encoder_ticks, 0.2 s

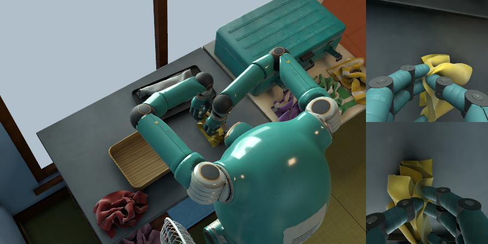R joints 82 34 -78 122 67 -89 13, 326 -13 864, 14 1 -99, -4 100 1, 0, tips 0 -12 144, 12 2 146, -12 1 145. L joints 92 31 -83 96 -96 79 -3, 414 -11 866, 1 0 -100, 4 -100 0, 0, tips 0 6 143, 12 -5 146, -12 -6 146. Torso joints 476. Base. Camera -393 620 2466, 43 -29 -85, -53 -85 2
2986,2432,1157,3437,2811,1033,2193,0,0,-12,144,12,2,146,-12,1,145,3095,2396,1103,3139,961,2948,2011,0,0,6,143,12,-5,146,-12,-6,146,476,0,0,2048

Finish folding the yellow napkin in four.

2975,2416,1143,3419,2789,1042,2192,0,0,10,133,12,-17,136,-12,-16,136,3080,2399,1092,3138,946,2936,2006,0,0,-15,131,12,14,136,-12,12,136,476,0,0,2048
